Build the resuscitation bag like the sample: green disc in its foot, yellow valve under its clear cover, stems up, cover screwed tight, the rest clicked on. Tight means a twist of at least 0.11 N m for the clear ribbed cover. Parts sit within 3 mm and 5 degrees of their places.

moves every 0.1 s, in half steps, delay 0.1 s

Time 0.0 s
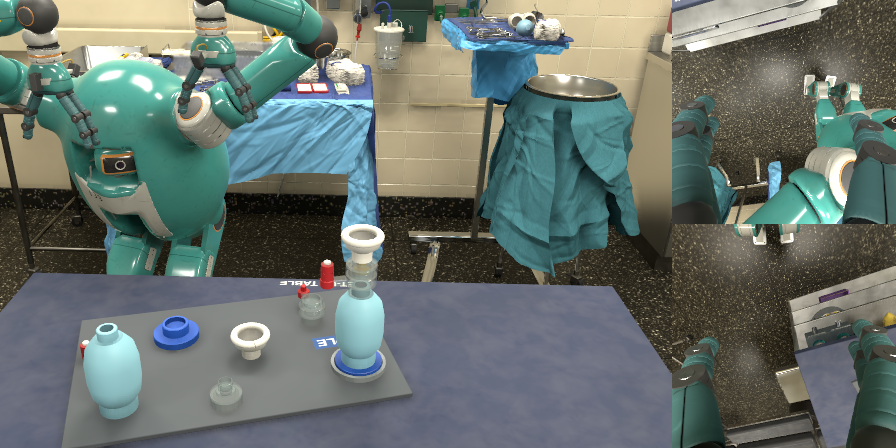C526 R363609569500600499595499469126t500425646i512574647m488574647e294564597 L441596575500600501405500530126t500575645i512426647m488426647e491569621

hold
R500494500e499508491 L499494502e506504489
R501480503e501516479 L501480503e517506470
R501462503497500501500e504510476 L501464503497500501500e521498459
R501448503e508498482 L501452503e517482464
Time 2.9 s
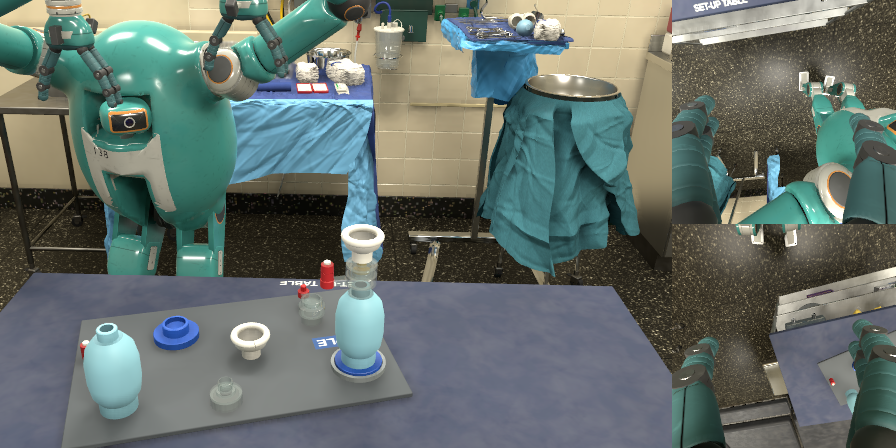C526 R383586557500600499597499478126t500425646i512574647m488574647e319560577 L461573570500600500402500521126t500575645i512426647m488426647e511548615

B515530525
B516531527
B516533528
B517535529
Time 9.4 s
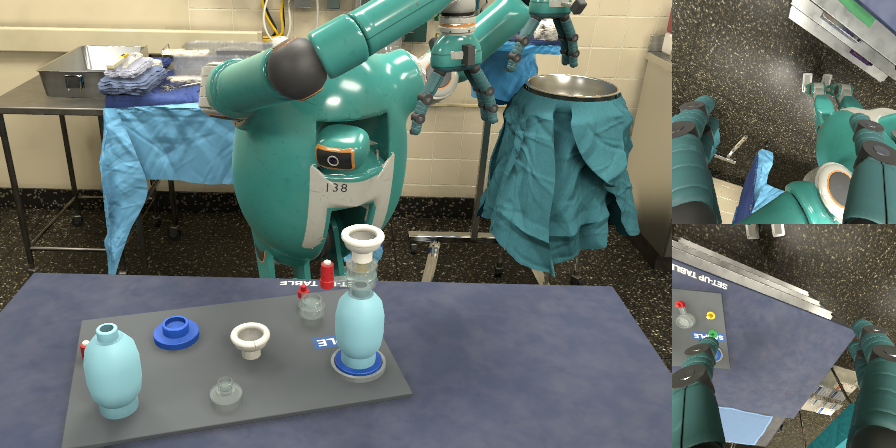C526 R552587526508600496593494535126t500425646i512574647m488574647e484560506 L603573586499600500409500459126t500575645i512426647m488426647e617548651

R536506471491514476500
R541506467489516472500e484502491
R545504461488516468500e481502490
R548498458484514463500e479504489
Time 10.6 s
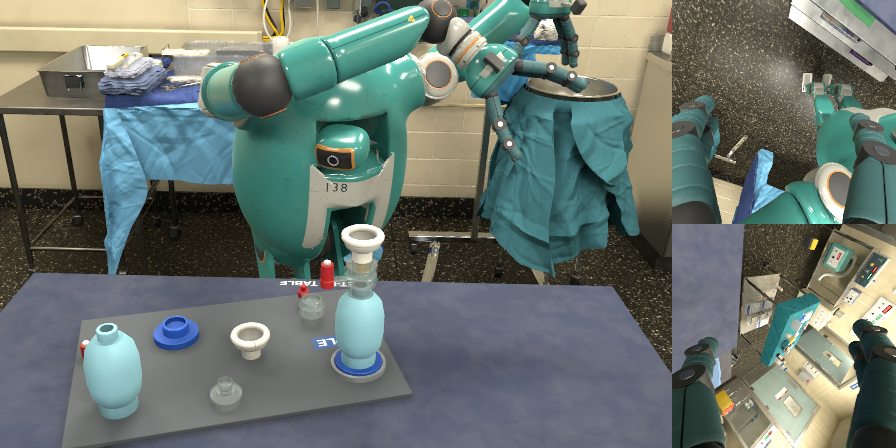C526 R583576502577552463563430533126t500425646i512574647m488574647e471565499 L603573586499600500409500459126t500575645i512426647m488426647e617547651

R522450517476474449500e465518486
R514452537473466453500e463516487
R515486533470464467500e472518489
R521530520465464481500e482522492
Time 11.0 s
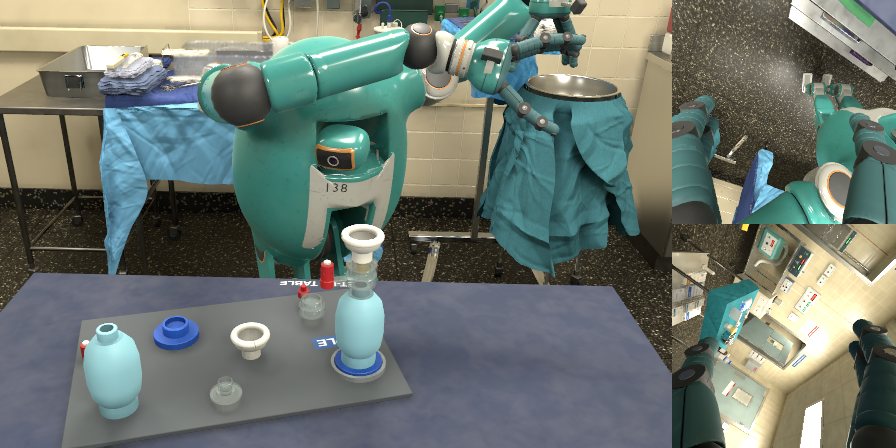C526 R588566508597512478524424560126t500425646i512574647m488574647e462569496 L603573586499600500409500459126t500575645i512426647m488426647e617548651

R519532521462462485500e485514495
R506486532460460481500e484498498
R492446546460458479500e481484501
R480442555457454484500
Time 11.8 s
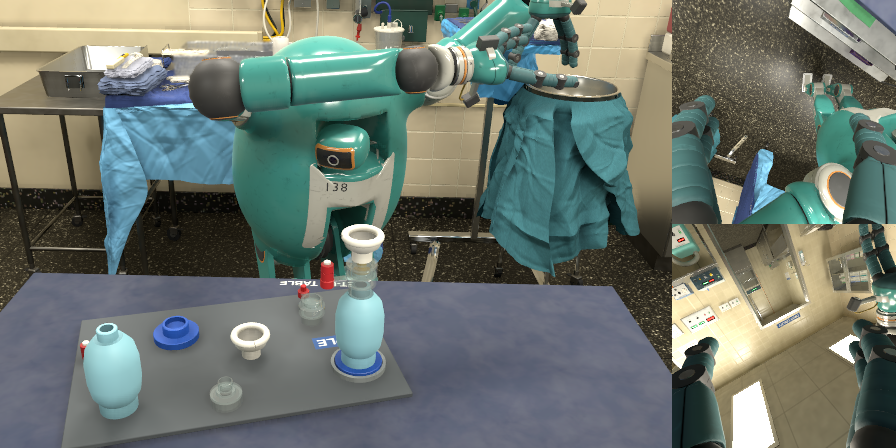C526 R582559527592501538463475590126t500425646i512574647m488574647e454564496 L603573586499600500409500459126t500575645i512426647m488426647e617547651

R448536522452464514500e480482503
R443544509451466519500e481480505
R441556491452472525500e482482505
R436558480453476529500e483480506
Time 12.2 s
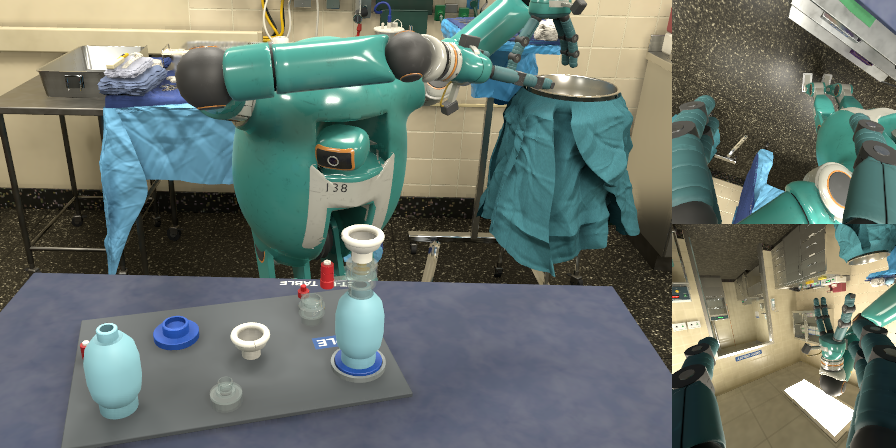C526 R570570529579530554444500583126t500425646i512574647m488574647e450561497 L603573586499600500409500459126t500575645i512426647m488426647e617548651

R432562464455480532500e483482506
R429558455456484536500e485484506
R427554445459488537500e485484506
R424548437461492539500e485486506
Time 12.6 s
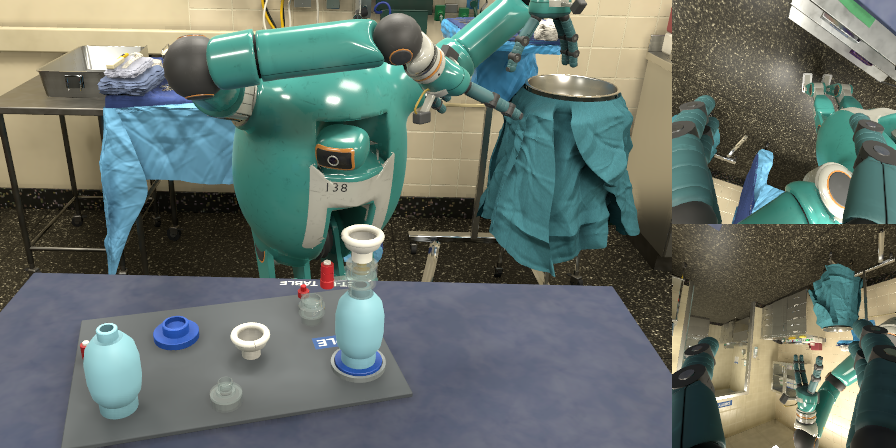C526 R556582521563561548434509574126t500425646i512574647m488574647e447558498 L603573586499600500409500459126t500575645i512426647m488426647e617547651

R423538433463496538500e486484508
R422530431468498538500e488486507
R423524433471502537500e490486506
R424518435473504536500e490486506
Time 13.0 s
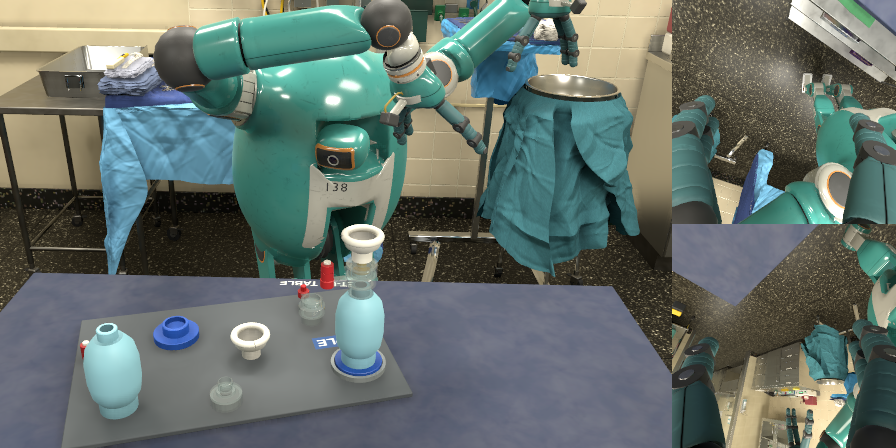C526 R536591504538588529430508571126t500425646i512574647m488574647e442555499 L603573586499600500409500459126t500575645i512426647m488426647e617547651

R428508440474506533500e490488506
R432504445477506530500e491494504
R436500450481508529500e491490505
R440496457484508525500e491490505
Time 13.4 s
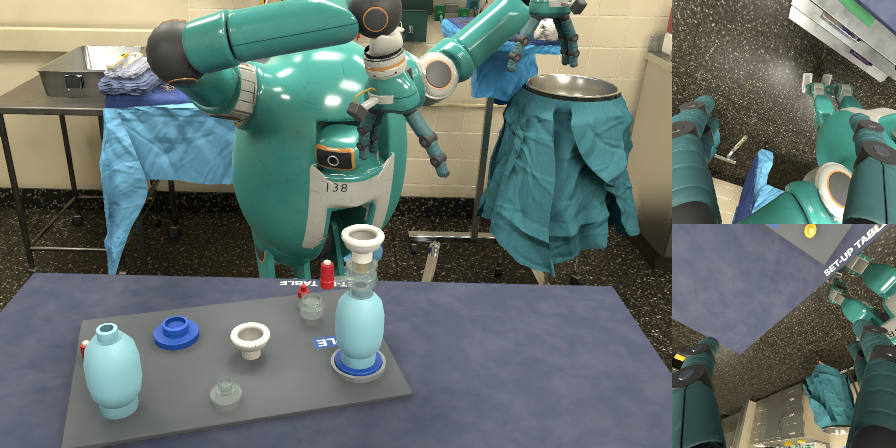C526 R523592493520597513431504572126t500425646i512574647m488574647e440553500 L603573586499600500409500459126t500575645i512426647m488426647e617548651

R448494464485508523500e493492505
R456494470488506520500e493498503
R463494476491506516500e496498501
R471496481492506512500e496498501
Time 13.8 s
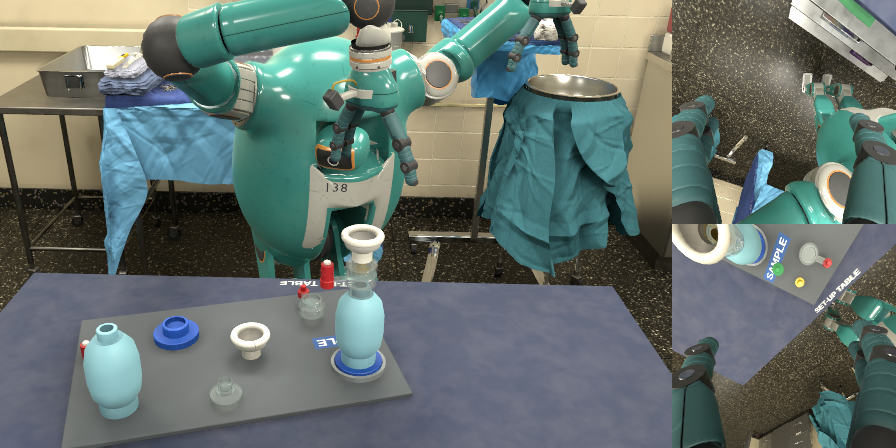C526 R510591485504600503435501576126t500425646i512574647m488574647e438552501 L603573586499600500409500459126t500575645i512426647m488426647e617548651

R480496488495504508500
R489496494
R496500500499500503500
R500500500
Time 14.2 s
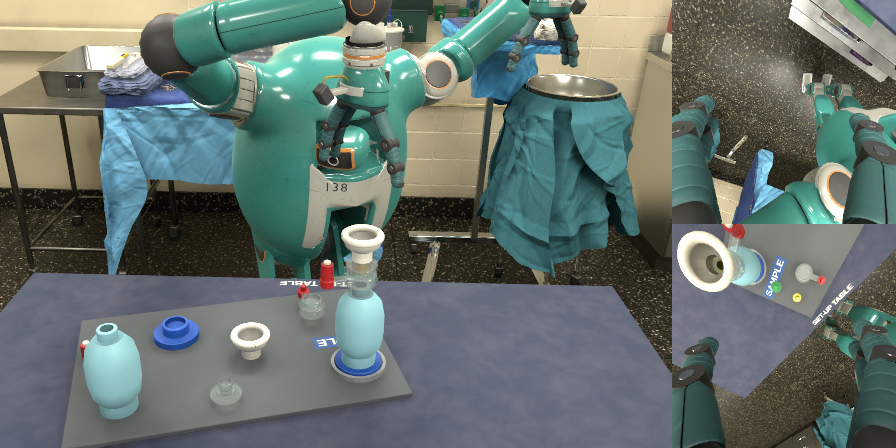C526 R507590483500600500437500578126t500425646i512574647m488574647e438551501 L603573586499600500409500459126t500575645i512426647m488426647e617547651

hold
hold
R500522500502512499500t500504500i500496500m500496500
R499548503501530497500t500512500i500488500m500488500
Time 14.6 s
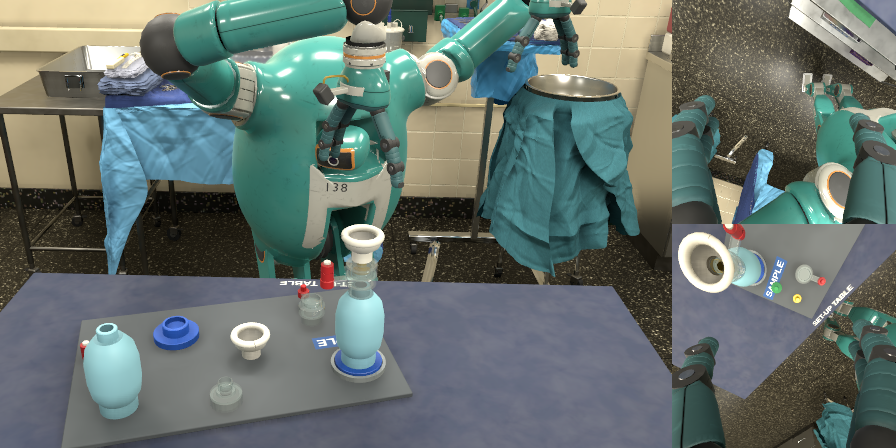C526 R508591483500600500439500580126t500426646i512573647m488573647e438552501 L603573586499600500409500459126t500575645i512426647m488426647e617547651

R498574505503552497500
R500586506502570495500t500510499i500489499m500489499
R501588504502582493500t500507500i500489500m500489500
R500584500502588493500t500506500i500489500m500489500
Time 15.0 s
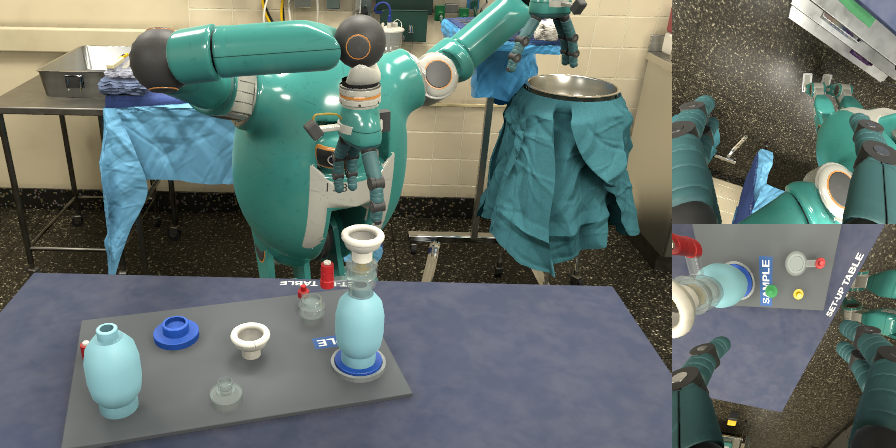C526 R508609484504600500483501599101t500439646i512558647m488558647e433558499 L603573586499600500409500459126t500575645i512426647m488426647e617547651

R500580494500590494500t500506500i500488500m500488500
R500580489498590494500t500506500i500489500m500489500
R499580485498588494500t500507500i500488500m500488500e494516496
R498582479498588494500t500508500i500488500m500488500
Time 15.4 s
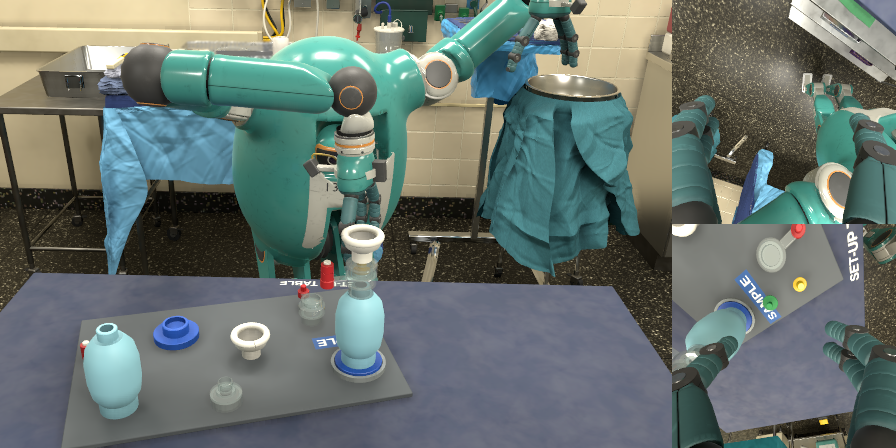C526 R507627482507600495547501588080t500447646i512544647m488544647e430562498 L603573586499600500409500459126t500575645i512426647m488426647e617547651

R498582477496582495500t500509500i500488500m500488500
R497582475496574495500t500509500i500488500m500488500
R498568477497556497500t500509500i500488500m500488500
R499550481497536499500t500509500i500488500m500488500
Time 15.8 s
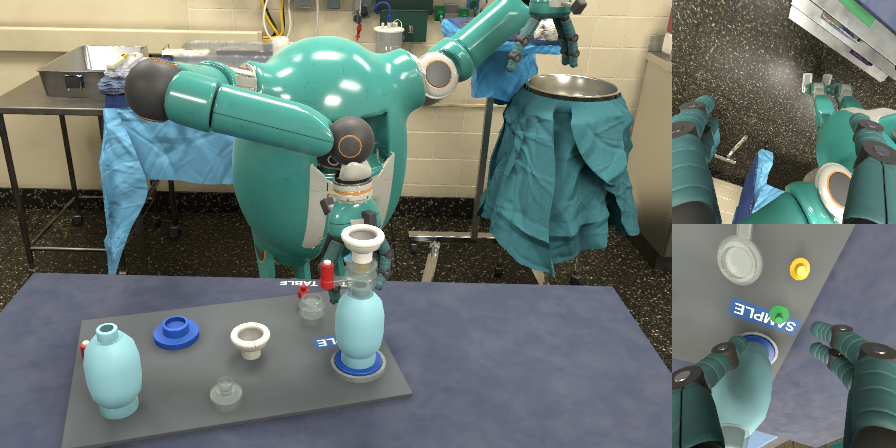C526 R507643476506599489585501552056t500457646i512530647m488530647e432568496 L603573586499600500409500459126t500575645i512426647m488426647e617547651

R498526490498516501500t500511500i500494500m500494500
Rt500512500i500494500m500494500
Rt500512500i500497500m500497500
Rt500503500i500498500m500498500
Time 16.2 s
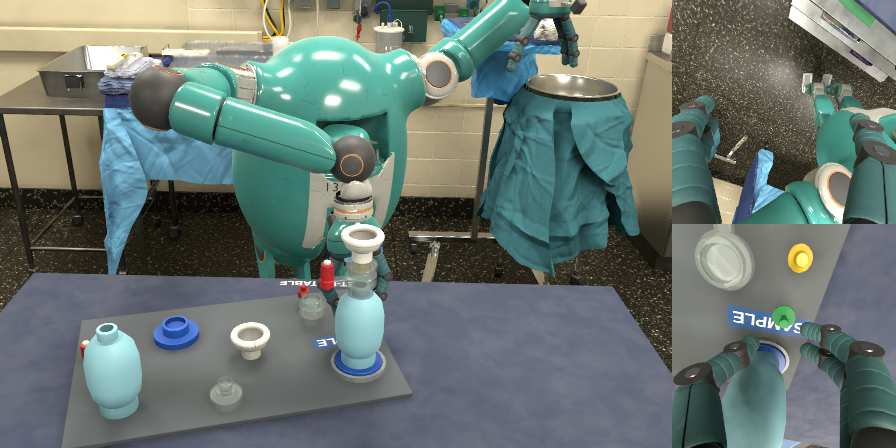C526 R507647475504599487589502546034t500471646i512522647m488522647e433569496 L603573586499600500409500459126t500575645i512426647m488426647e617547651

Rt500511496i500490497m500490497
R502504499t500505500i500499500m500499500
R503520497499502498500t500512497i500492498m500492498
R502536495t500521492i500486495m500486495
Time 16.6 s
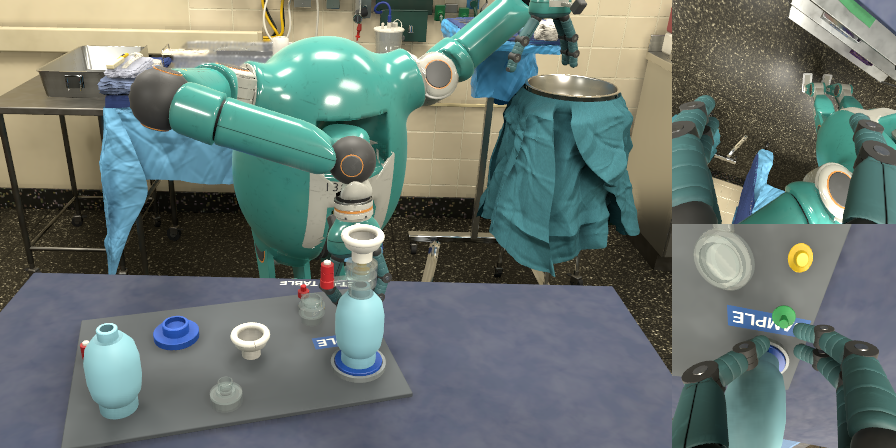C526 R507648475505599487589501545021t500479645i512517646m488517646e434570495 L603573586499600500409500459126t500575645i512426647m488426647e617547651

R500540496t500499501i500504501m500504501
R502534499
R501520502
R500506500500500500500
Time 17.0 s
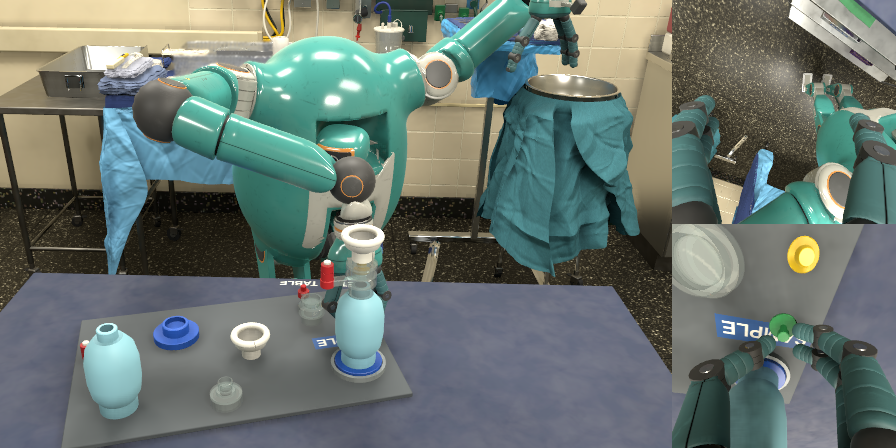C526 R507655474505599487589501545022t500480645i512519646m488519646e435574495 L603573586499600500409500459126t500575645i512426647m488426647e617547651

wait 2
Rt500504500i500496500m500496500
Rt500505500i500495500m500495500
Rt500505500i500495500m500495500
Rt500505500i500495500m500495500
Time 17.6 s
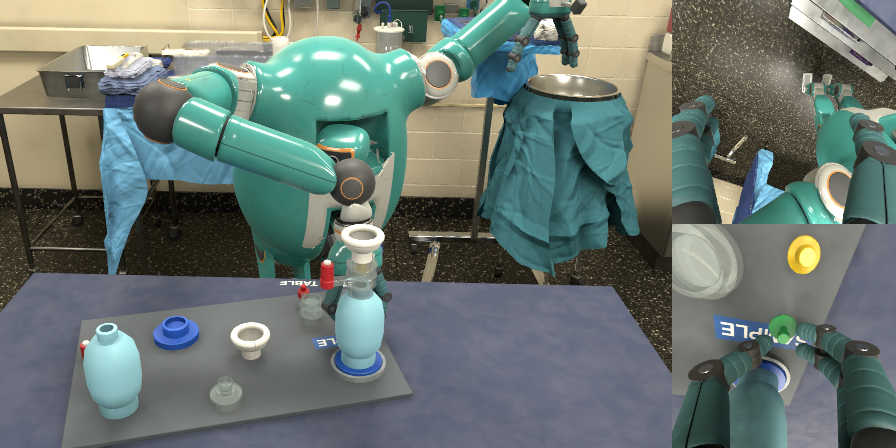C526 R507655474505599487589501545018t500482645i512517647m488517647e435574495 L603573586499600500409500459126t500575645i512426647m488426647e617547651

Rt500505500i500495500m500495500
Rt500505500i500495500m500495500
Rt500505500i500495500m500495500
Rt500505500i500494500m500495500
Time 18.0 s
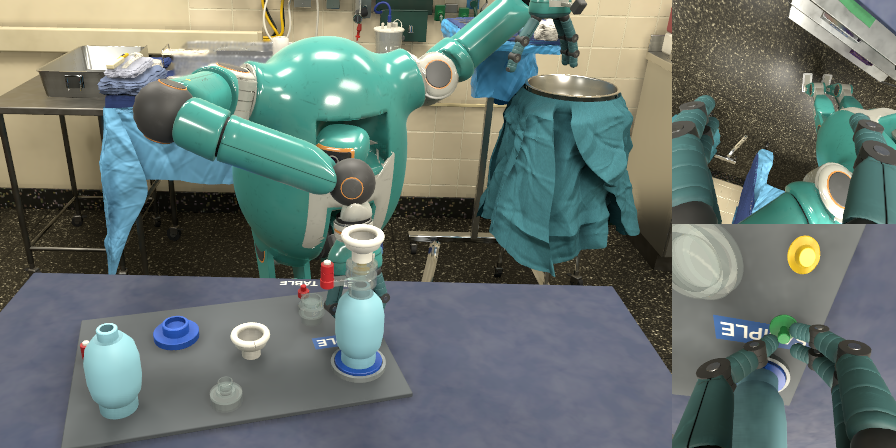C526 R507655474505599487589501545008t500487646i512512647m488512647e435574495 L603573586499600500409500459126t500575645i512426647m488426647e617547651

Rt500500499i500499500m500494500
Rt500499500i500500499m500494500
R500500500t500504498i500495498m500499499
Rt500507498i500494498m500499498
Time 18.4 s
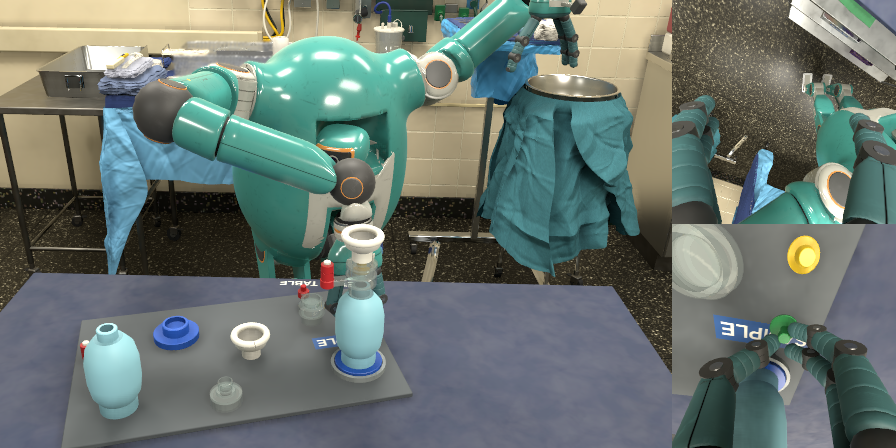C526 R507655474505599487589501545005t500487646i512512647m488506647e435574495 L603573586499600500409500459126t500575645i512426647m488426647e617547651

R500496500
R496480500i500494498
R489462498
R467446498e466466513
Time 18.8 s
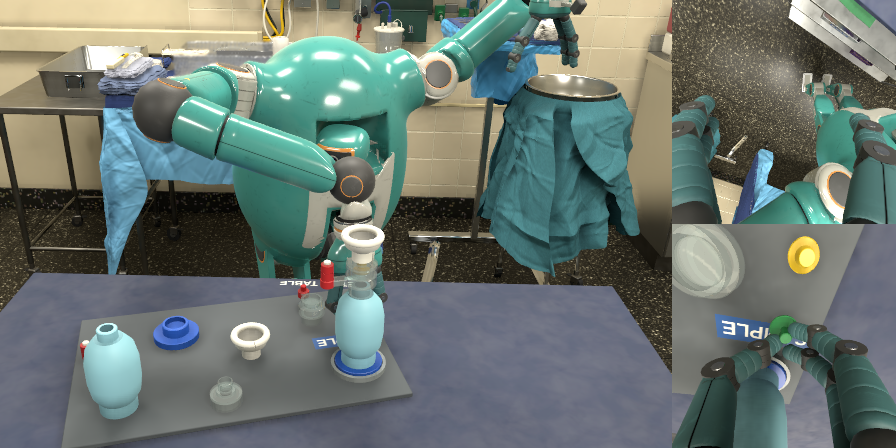C526 R507652474505599487589501545002t500490645i512512648m488505645e433572495 L603573586499600500409500459126t500575645i512426647m488426647e617547651

R442440499e444462522
R414448499500502500500e418470532
R396462497500508500500e404480541
R385482497504518499500e400492547
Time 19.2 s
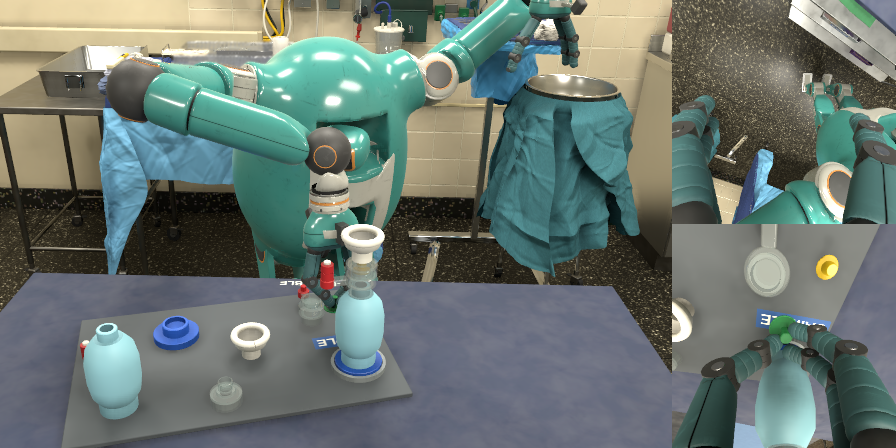C526 R492641474505599487590501544002t500490645i512512648m488506645e416565502 L603573586499600500409499459126t500575645i512426647m488426647e617548651

R382492499506530498500e404498552
R382504499506538498500e414502555
R383508496505542496500e419500561
R385514495505540496500
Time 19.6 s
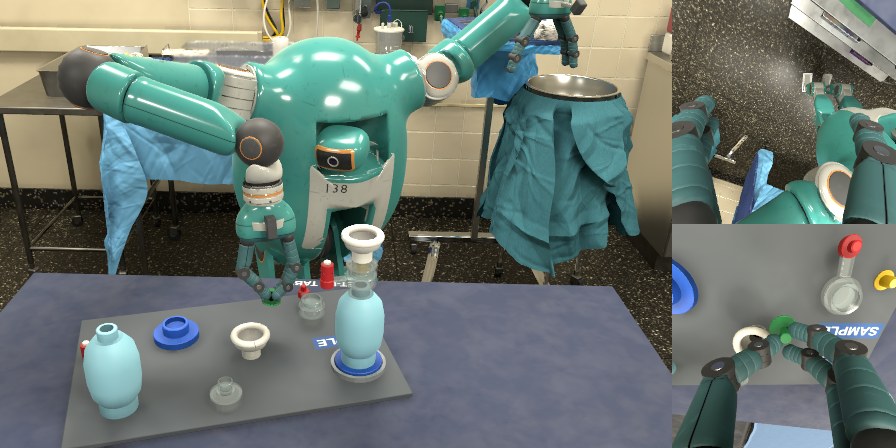C526 R467640474505599489598498522002t500490645i512512648m488506645e397565514 L603573586499600500409499459126t500575645i512426647m488426647e617548651

R385518495505538496500
R398518492503526497500
R413516491501516497500
R434514489500508500500
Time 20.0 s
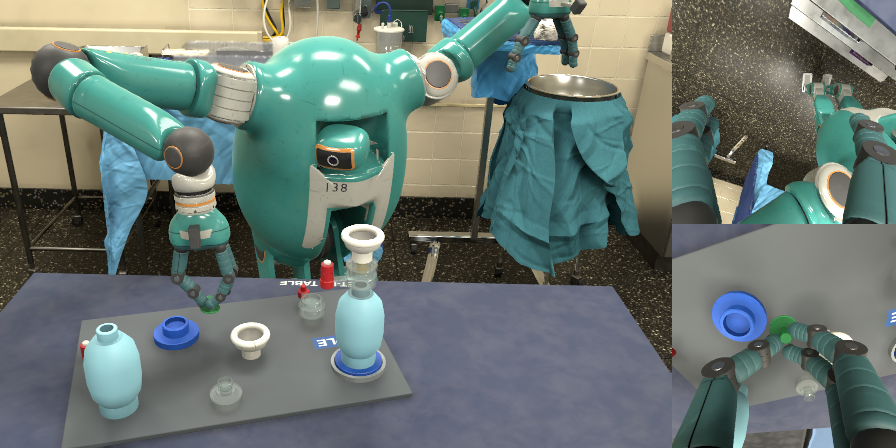C526 R443643473506599490600494498002t500490645i512512648m488506645e385566527 L603573586499600500409500459126t500575645i512426647m488426647e617548651

R451510489
R474504493
R490502497
R500500500
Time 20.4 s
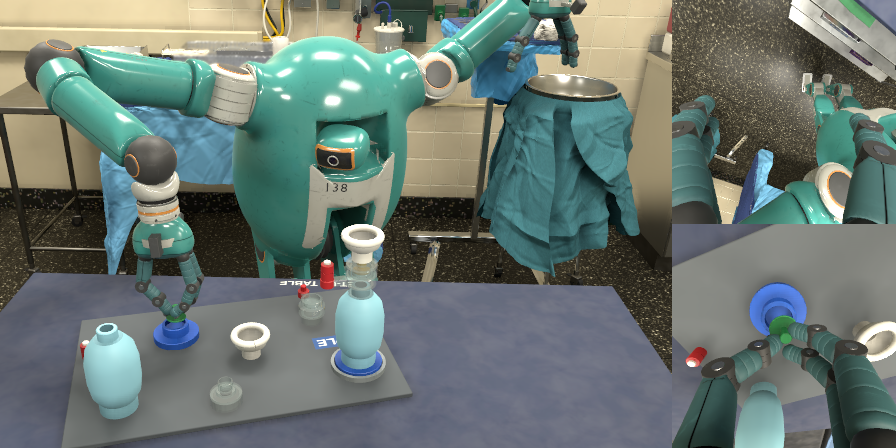C526 R434645471505599490600494496002t500490645i512512648m488506645e383567529 L603573586499600500409500459126t500575645i512426647m488426647e617547651

hold
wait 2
R501502502
R498504505
R497506508
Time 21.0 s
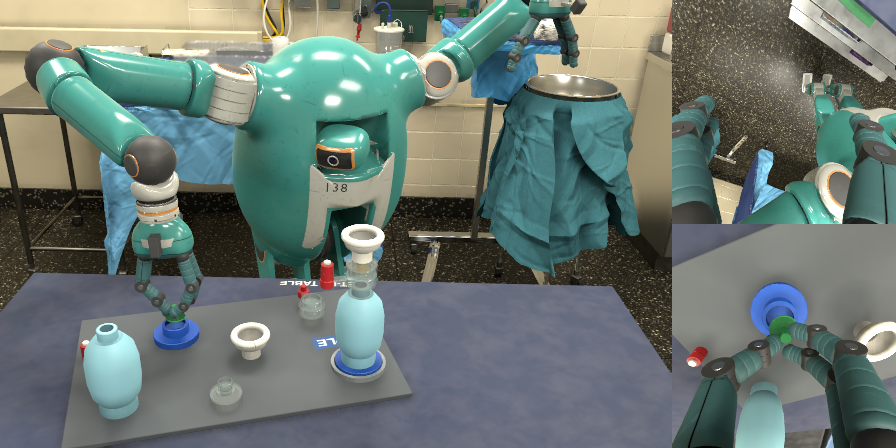C526 R434645471505599490600494496002t500490645i512512648m488506645e383567529 L603573586499600500409500459126t500575645i512426647m488426647e617547651

R497508508
R499510503
R500510500
R499510498
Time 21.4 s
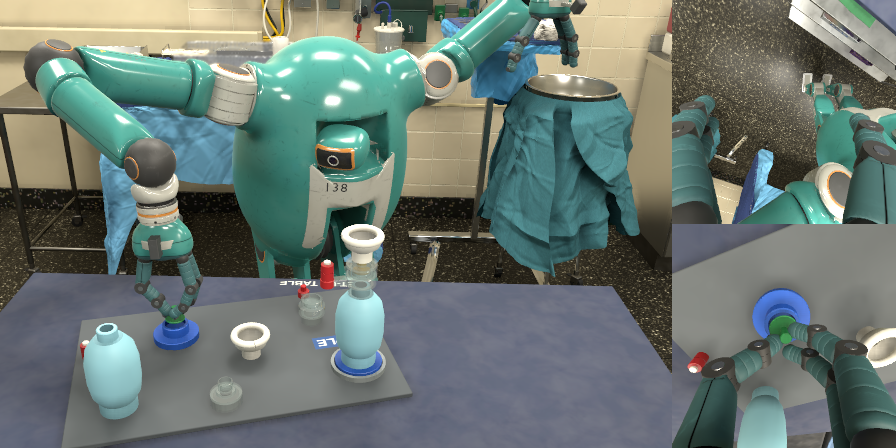C526 R434647472505599490600495496002t500490645i512512648m488506645e382567530 L603573586499600500409500459126t500575645i512426647m488426647e617547651

R500508500
R500508500t500503499i500492497
R500510500
R500510500
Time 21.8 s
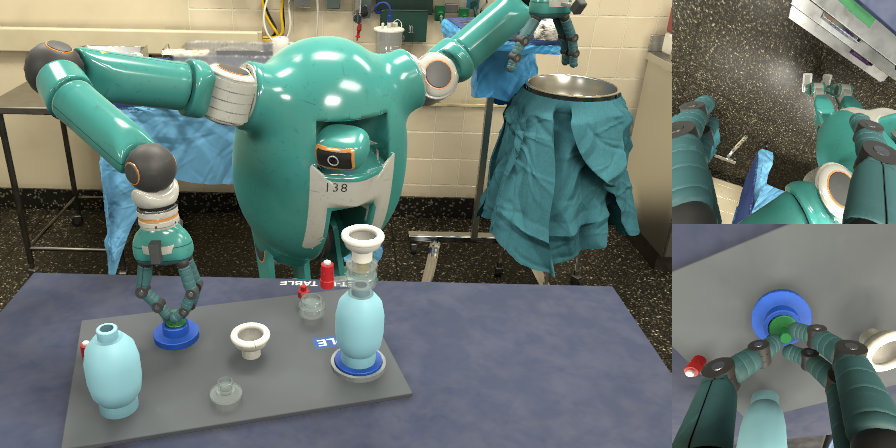C526 R434649472505599490600494496002t500490645i512512648m488506645e382567529 L603573586499600500409500459126t500575645i512426647m488426647e617547651

R500508500
hold
hold
R500498500i500494498
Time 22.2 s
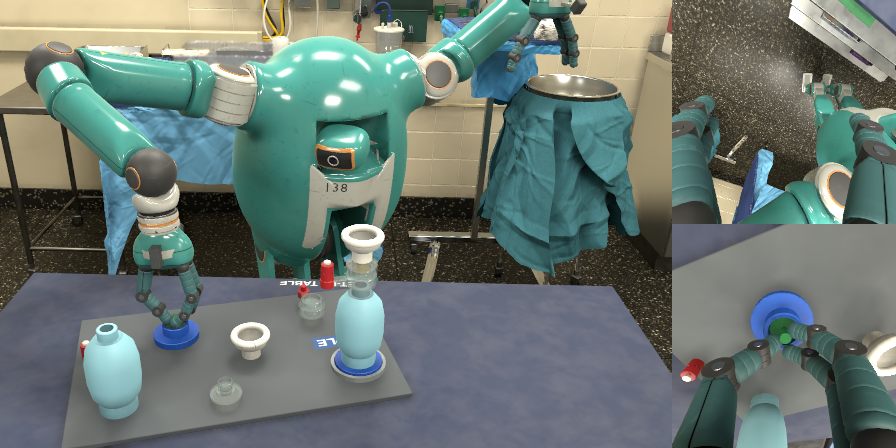C526 R434650472505599490600495496002t500490646i512512647m488506645e383567529 L603573586499600500409500459126t500575645i512426647m488426647e617547651

Rt500502499i500497499
R500494500t500499500i500501500
R500488500t500498500i500502500m500502500
R501476497t500497500i500503500m500504500
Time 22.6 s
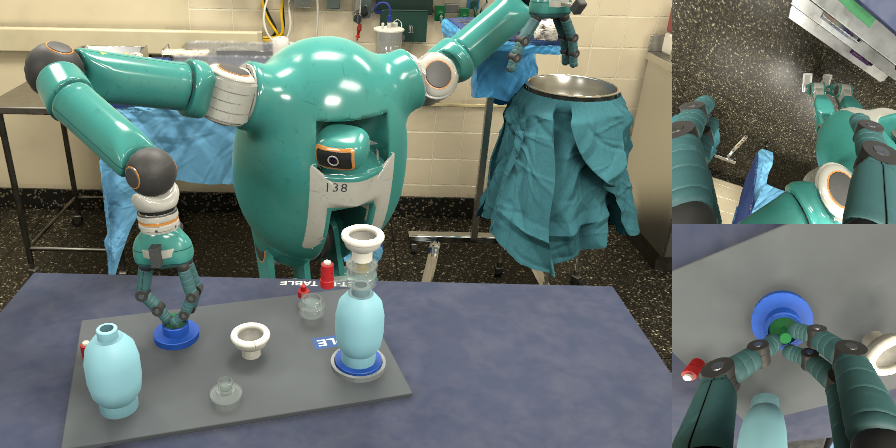C526 R434649472505599490600494496004t500489646i512513648m488506645e382567529 L603573586499600500409500459126t500575645i512426647m488426647e617547651

R498464490500502500500t500496500i500504500m500505500
R492452469503510501500t500491500i500508499m500511501
R487444445505520502500t500484500i500515499m500519501
R482444421508532503500t500478499i500521499m500525501
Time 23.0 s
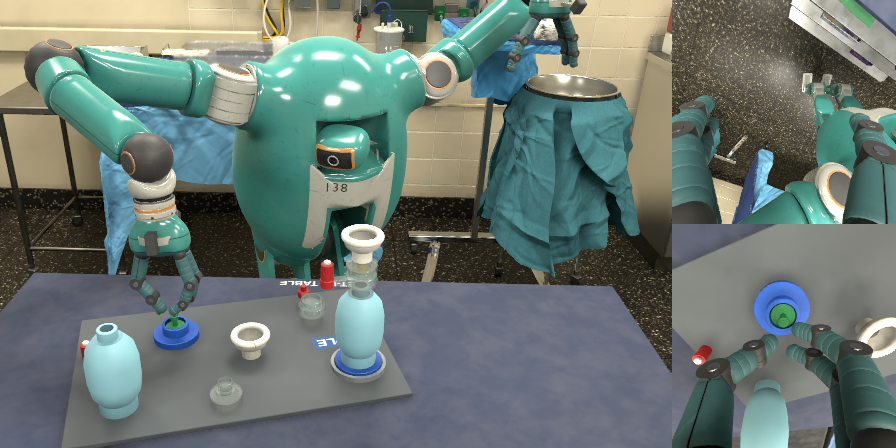C526 R433641468504600491599495491017t500482646i512518647m488513645e384566527 L603573586499600500409500459126t500575645i512426647m488426647e617547651

R477448406508542503500t500474500i500526500m500529501e549494445
R474452401510544503500t500476500i500523500m500526501
R474456401509542501500t500484500m500518500
R477466412507534502500
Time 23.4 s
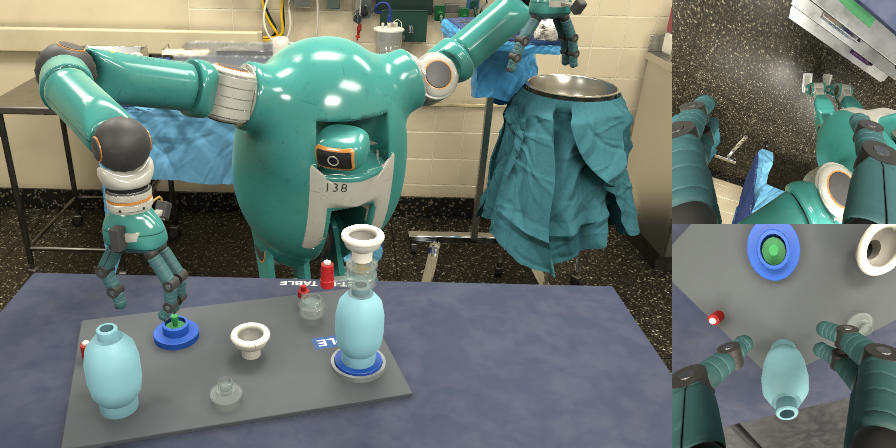C526 R428630448501600498592498462075t500453646i512546647m488545647e396566515 L603573586500600500409500459126t500575645i512426647m488426647e617548651

R479470422503524503500
R483476440501512502500
R488482458
R491492476
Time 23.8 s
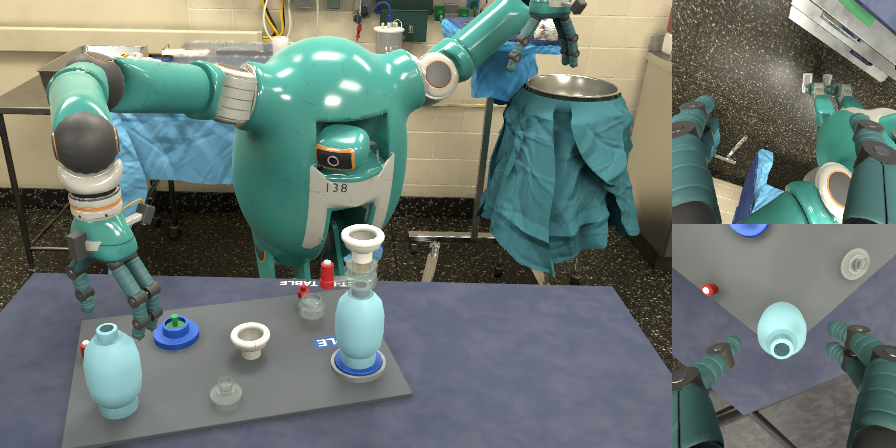C526 R424624435500600501586500449084t500449646i512550647m488550647e406567507 L603573586499600500409500459126t500575645i512426647m488426647e617548651

R495498491
hold
hold
R496518501
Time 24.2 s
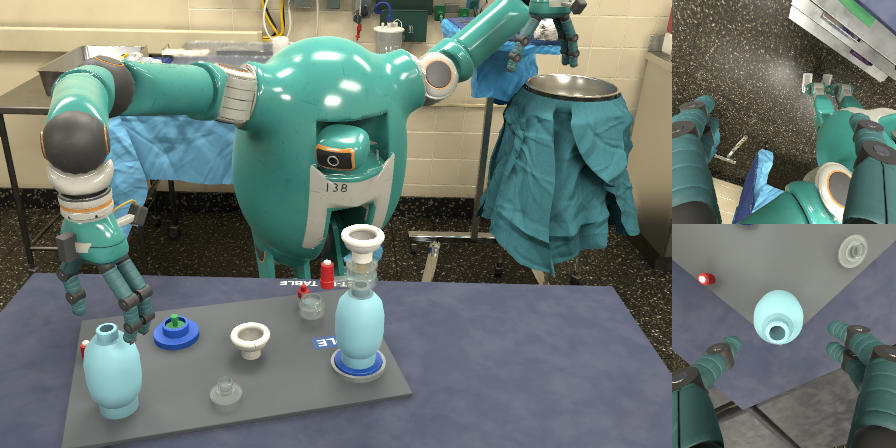C526 R423623432500600500586500449085t500449646i512550647m488550647e409568505 L603573586499600500409500459126t500575645i512426647m488426647e617548651

R493538505
R491558505
R491568505498502501500
R494568502
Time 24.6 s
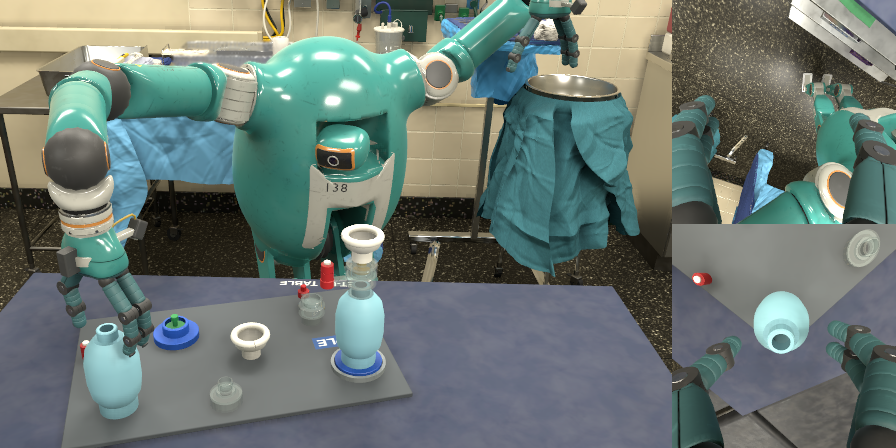C526 R422632432500600500586500449085t500448646i512550647m488550647e406571505 L603573586499600500409500459126t500575645i512426647m488426647e617548651

R498560501
R501546502
R500532500
R500516500
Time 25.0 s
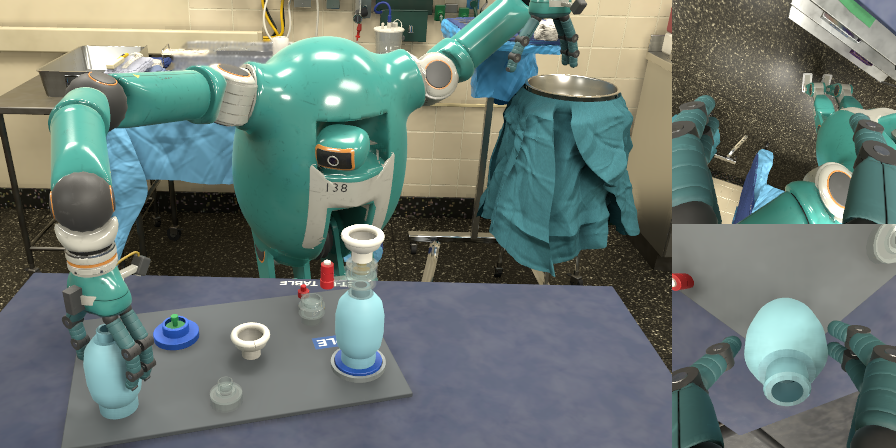C526 R421644433499600500585500448085t500448646i512550647m488550647e406575505 L603573586499600500409500459126t500575645i512426647m488426647e617548651

hold
hold
hold
Rt500510500i500492500m500492500
R499500498t500514500i500489500m500488500
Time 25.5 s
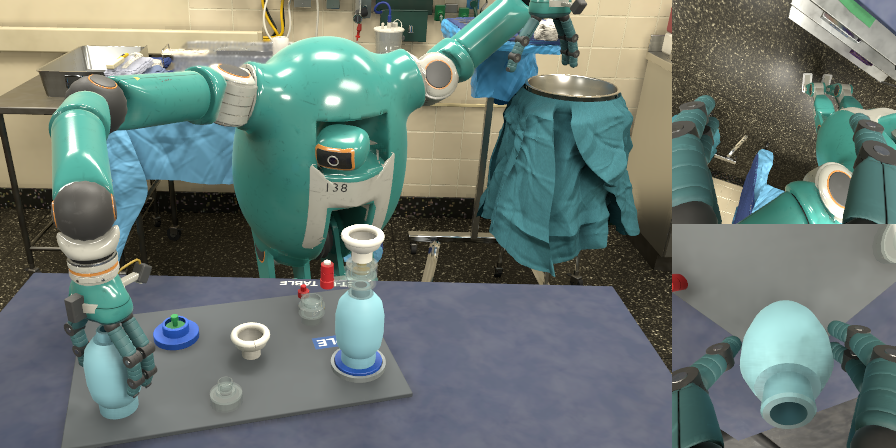C526 R421645433499600500585500448082t500450646i512549647m488549647e406575505 L603573586499600500409500459126t500575645i512426647m488426647e617548651

Ri500489500m500488500
Ri500488500m500488500
Rt500493500i500499500m500499500
Rt500497500i500498500m500499500
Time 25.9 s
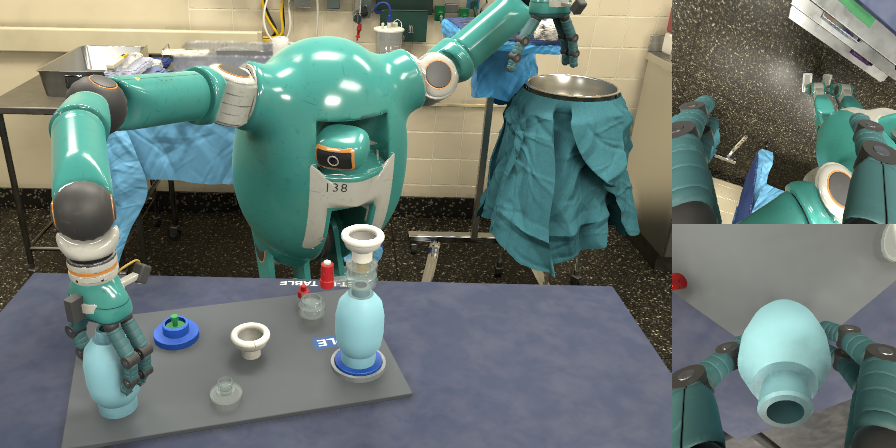C526 R421645433499600499585500448065t500457646i512540647m488539647e406575505 L603573586499600500409500459126t500575645i512426647m488426647e617548651

Rt500501499i500499499
Rt500506499i500494499m500494499
R500490500i500494499
R500472500t500506500i500493500m500493500
R506460515499494498500
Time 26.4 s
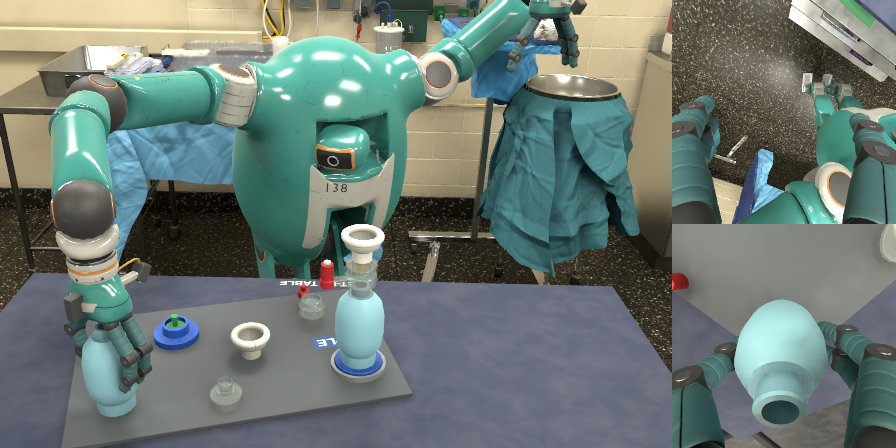C526 R421644433499600500585500448064t500457645i512538646m488537646e406575505 L603573586499600500409500459126t500575645i512426647m488426647e617548651

R513460540500486500500t500507500m500495500
R520460567500472500500
R528458590500458500500i500495499
R531462604500450500500
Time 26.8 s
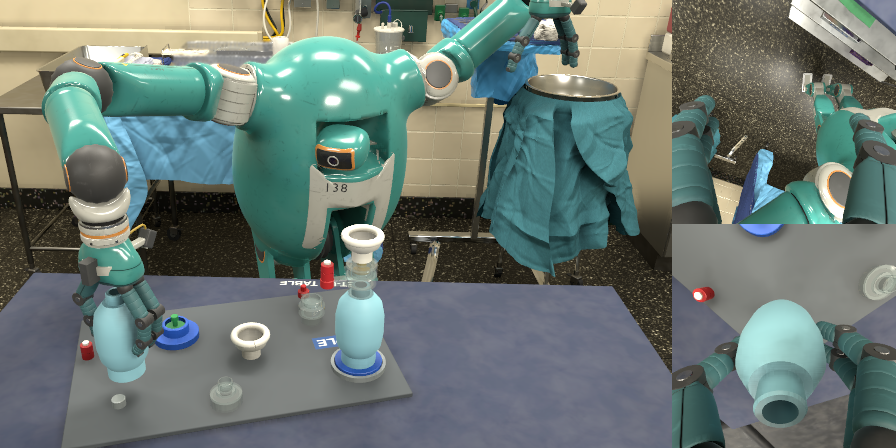C526 R424635443500600499592500462062t500458646i512537647m488536647e399570511 L603573586499600500409500459126t500575645i512426647m488426647e617548651

R531470608502448499500
R527482603502454499500
R523494594502466499500
R516508575502480499500t500506499i500494499m500495499
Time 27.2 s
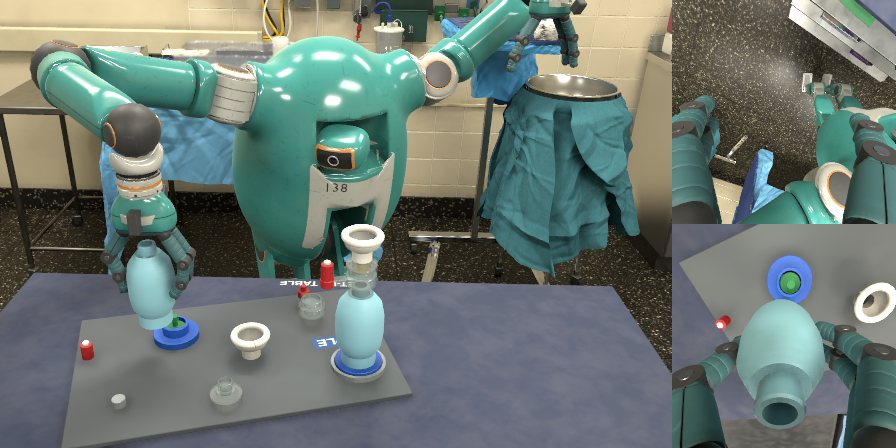C526 R431630467500600499600500498060t500459646i512536647m488535647e385565526 L603573586499600500409500459126t500575645i512426647m488426647e617548651

R510518554
R504518533
R501510515
hold
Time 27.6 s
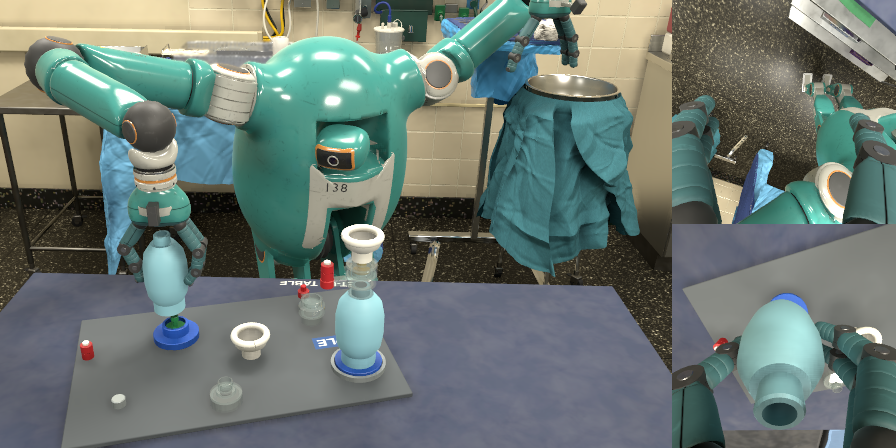C526 R433633475500600499600500501059t500459645i512536646m488535646e382565530 L603573586499600500409500459126t500575645i512426647m488426647e617548651

hold
hold
R506506489
R514512482t500506500i500494500m500495500
R511510485
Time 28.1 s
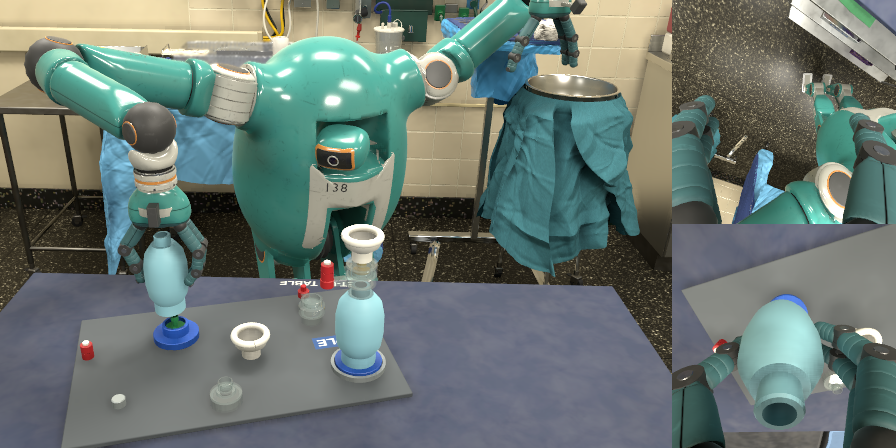C526 R434634474500600499600500501058t500459645i512535646m488534646e384566528 L603573586499600500409500459126t500575645i512426647m488426647e617548651

hold
hold
hold
R500502500
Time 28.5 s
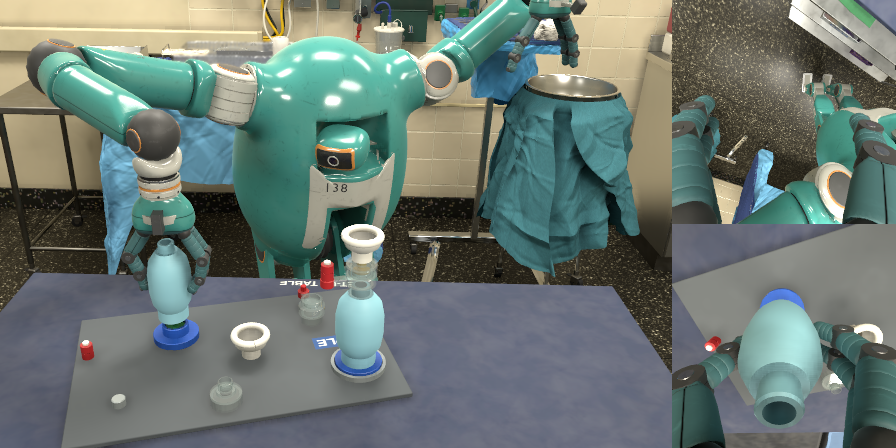C526 R435635473500600500600500501057t500460646i512534647m488533647e384566527 L603573586499600500409500459126t500575645i512426647m488426647e617548651

R500506500
R500510500
R500510500
R500508500
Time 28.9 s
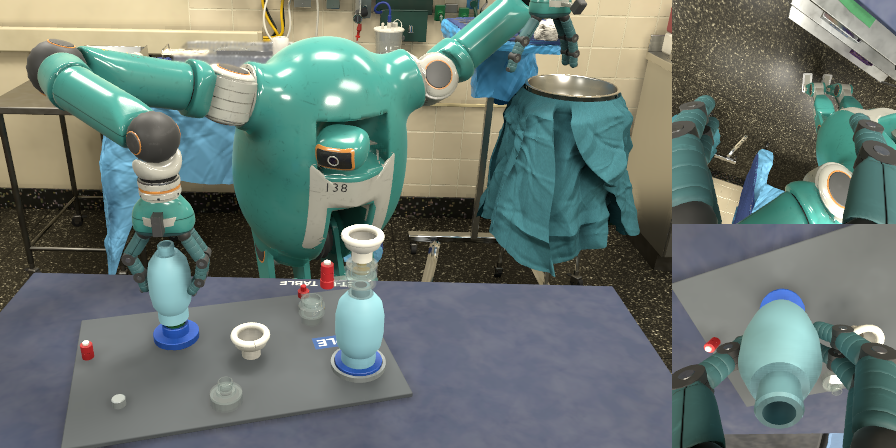C526 R435636473500600499600500501057t500460646i512534647m488533647e384566527 L603573586499600500409500459126t500575645i512426647m488426647e617548651

R500508500
R501510502
R501508502
R500504500
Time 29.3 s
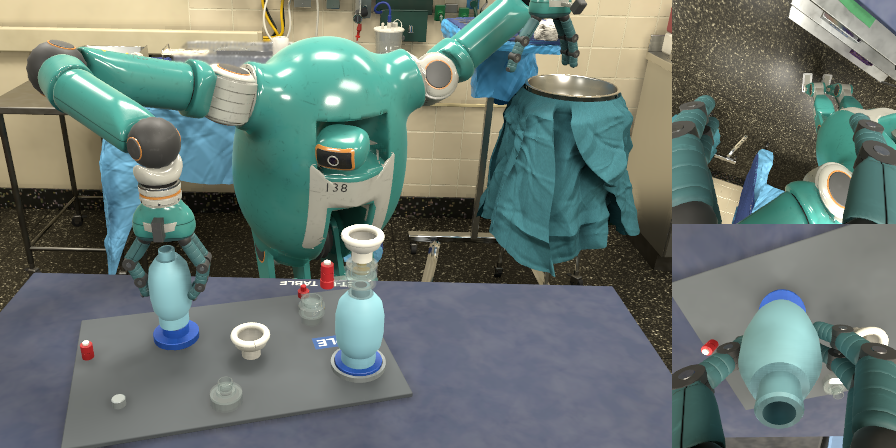C526 R435638473500600500600500501057t500460646i512534647m488533647e384566527 L603573586499600500409500459126t500575645i512426647m488426647e617548651

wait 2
R500502500t500503500i500498500m500498500
Rt500499500i500500501m500501500
R500504500t500498500i500502500m500502500
R500506500t500497500i500503500m500503500
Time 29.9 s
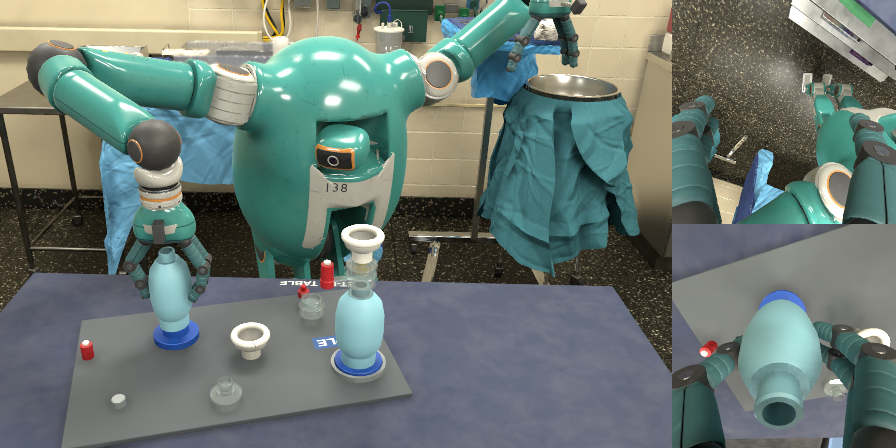C526 R435639473500600499600500501059t500459646i512535647m488534647e384566527 L603573586499600500409500459126t500575645i512426647m488426647e617548651

R500508500t500496500i500504499m500504500
R500510500t500494500i500509500m500510500
R500512500i500507500
R500512500t500499500i500505500m500506500
